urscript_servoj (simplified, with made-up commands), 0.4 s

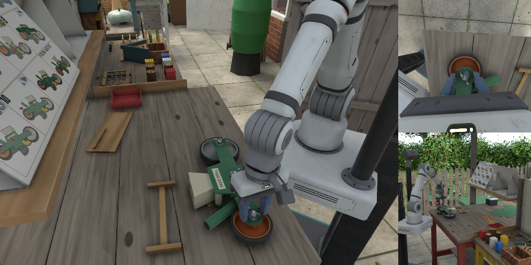R joints -81 22 113 0 46 -61, 137 466 75, 0 -1 -100, 63 78 -1, 42. Torso joints 453. Base. Camera 51 865 568, 41 -71 -57, -87 -50 0
servoj([-1.4058, 0.3777, 1.9690, 0.0024, 0.8009, -1.0591])
rq_move(158)
set_torso([0.453])
set_base([0.000, 0.000, 0.0000])

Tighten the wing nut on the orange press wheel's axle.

servoj([-1.4066, 0.3741, 1.9745, 0.0040, 0.7901, -1.0769])
rq_move(251)
